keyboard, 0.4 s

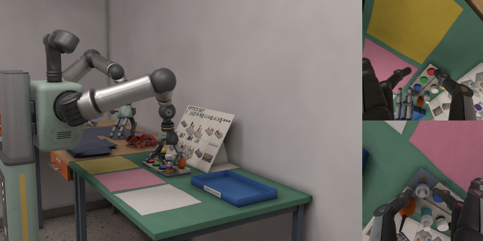R -51 500 1825, 4 100 3, -95 3 30, 42, tips 0 -31 145, 23 100 132, 0 29 147, -23 99 133. L -257 410 1996, 8 100 -4, 50 0 87, 48, tips 0 33 145, 23 -102 129, 0 -32 147, -23 -103 129. Base. Camera 566, 0 17 99, 100 0 0

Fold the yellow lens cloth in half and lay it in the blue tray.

R> r29 L> a1 r28 s1 x1
